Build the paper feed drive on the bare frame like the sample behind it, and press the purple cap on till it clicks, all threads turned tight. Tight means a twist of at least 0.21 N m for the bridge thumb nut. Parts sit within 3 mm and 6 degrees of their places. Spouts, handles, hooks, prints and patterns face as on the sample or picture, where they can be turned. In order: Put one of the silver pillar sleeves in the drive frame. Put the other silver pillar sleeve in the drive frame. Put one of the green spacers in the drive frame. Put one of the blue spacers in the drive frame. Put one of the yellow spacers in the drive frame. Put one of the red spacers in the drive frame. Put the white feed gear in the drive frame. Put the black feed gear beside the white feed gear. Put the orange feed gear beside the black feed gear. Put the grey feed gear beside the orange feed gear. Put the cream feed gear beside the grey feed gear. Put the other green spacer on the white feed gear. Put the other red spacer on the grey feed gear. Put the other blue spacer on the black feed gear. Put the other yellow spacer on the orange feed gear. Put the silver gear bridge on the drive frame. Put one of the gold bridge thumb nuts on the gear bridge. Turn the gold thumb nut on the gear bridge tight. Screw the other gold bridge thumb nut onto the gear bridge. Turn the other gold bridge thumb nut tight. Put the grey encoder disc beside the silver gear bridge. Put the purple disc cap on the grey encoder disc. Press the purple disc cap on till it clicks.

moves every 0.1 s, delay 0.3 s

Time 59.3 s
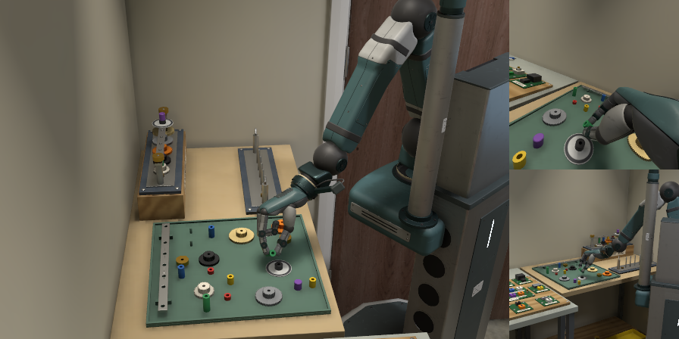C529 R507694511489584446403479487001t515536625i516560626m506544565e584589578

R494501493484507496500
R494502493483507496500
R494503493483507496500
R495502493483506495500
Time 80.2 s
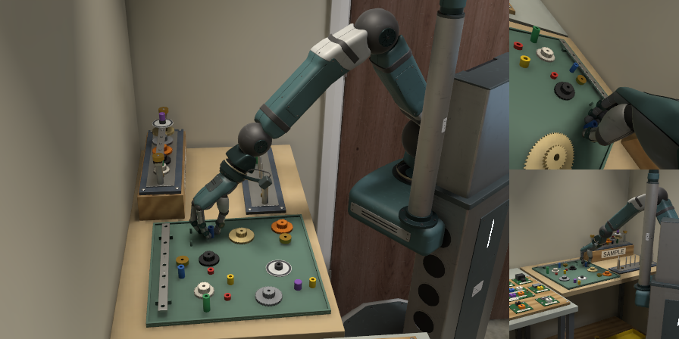C529 R473702539500600500407500464007t515535625i524556626m507558626e565597578

Rt500506498m500498499
Rt500504499
hold
hold
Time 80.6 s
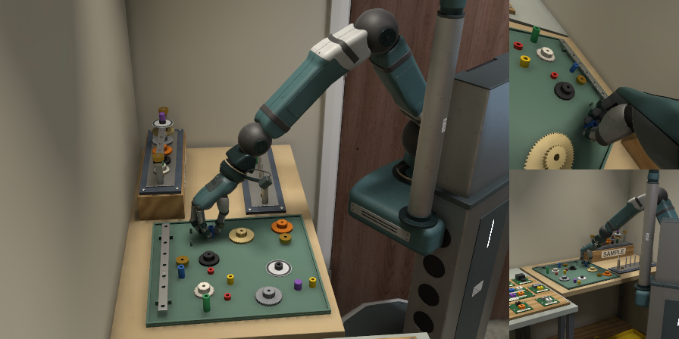C529 R473702539500600500407500464005t516536624i524555626m507557625e565597578

R501492502
R502484506500501500500
R506481517500503500500
R510482528500505500500
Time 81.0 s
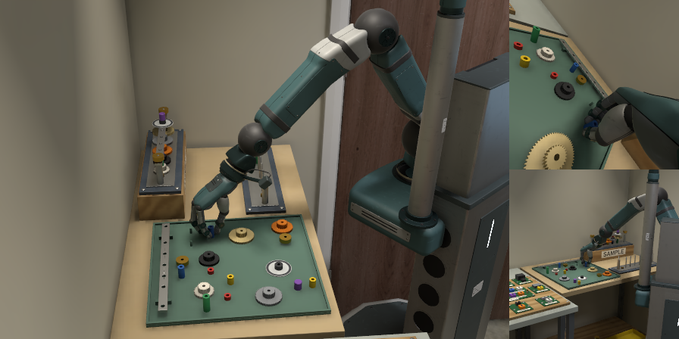C529 R473702539500600500407500464006t515535624i524556625m507557626e565597578

R514485539500507500500
R516488546500508500500
R517489549500509500500
R517490550500510499500t500505499m499497499
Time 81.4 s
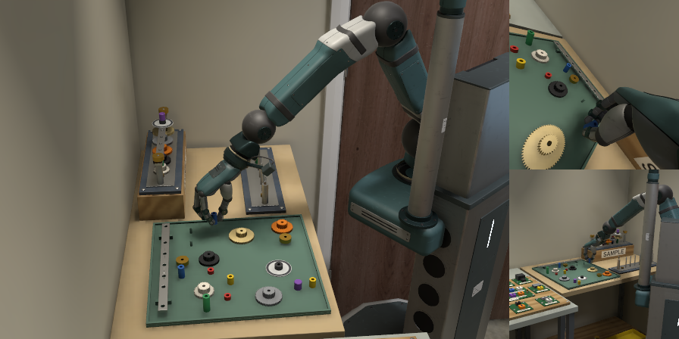C529 R476695545500600500405500467006t515535624i524556625m507557626e571593582

R517489550500510499500t500506498
R517489550501510500500
R517489551501511500500
R517490551501511499500i499497499m500497498
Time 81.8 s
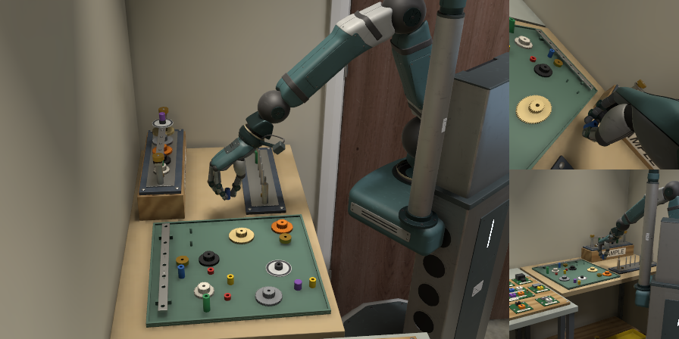C529 R483690564500600499402500480006t515536624i524556625m507557626e582588589

R516490551501512499500
R517489552500512500500
R517489552500513500500
R516490550501512500500
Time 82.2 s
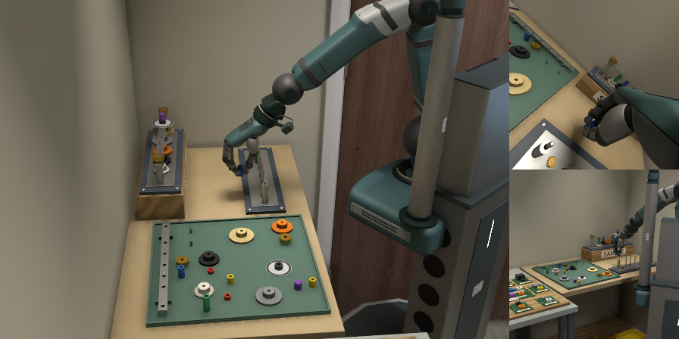C529 R491686585500600500400500496005t516536624i524556625m506557626e594585593

R514493543501511499500
R511497534500509500500
R507504522501505500500
R503509511501502500500t499505499m500497499
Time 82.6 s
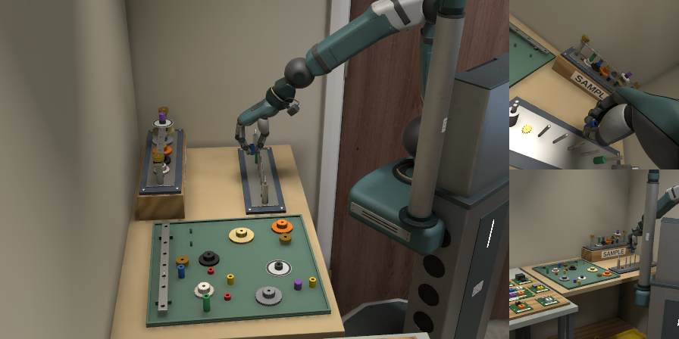C529 R498681604500600499401500514005t516536624i524556625m506557625e603585594

R501507505
hold
hold
R500500501
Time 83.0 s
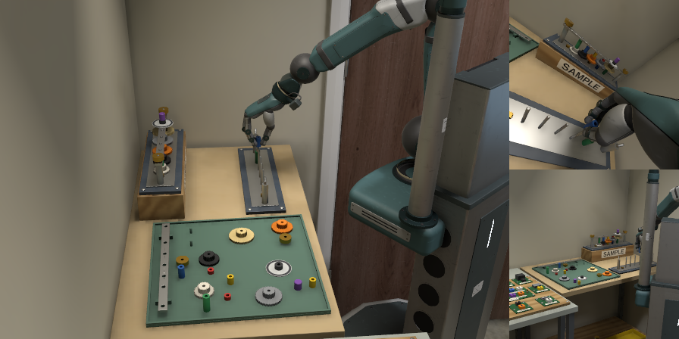C529 R501682614500600500403500522005t516536624i524556625m506557625e604585594

hold
hold
R500502500
R501503499
R501504499
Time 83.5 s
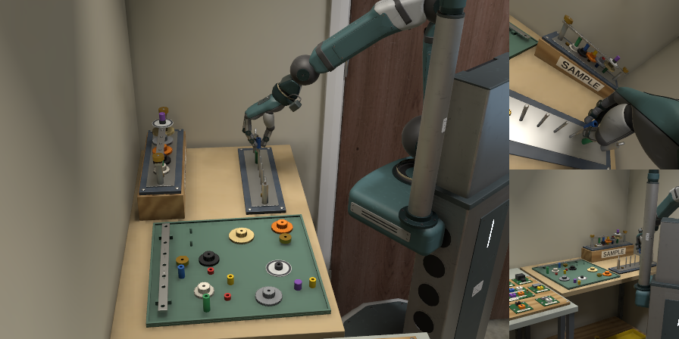C529 R501683614500600500403500522005t515536624i524556625m506557625e604585594

R500504500
R500504500
R500504500
hold
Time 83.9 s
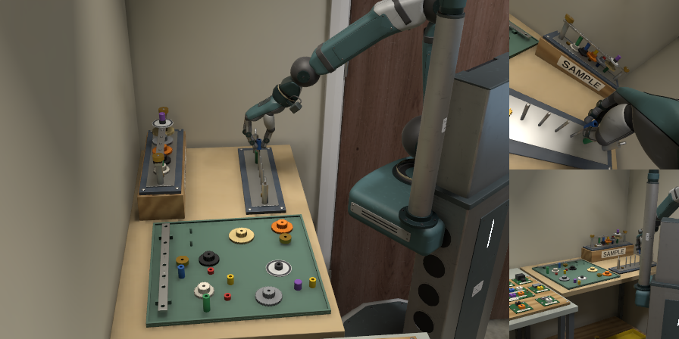C529 R501684614499600500403499522005t515536624i524556625m506557625e603585595

R500501500
hold
hold
R500508500
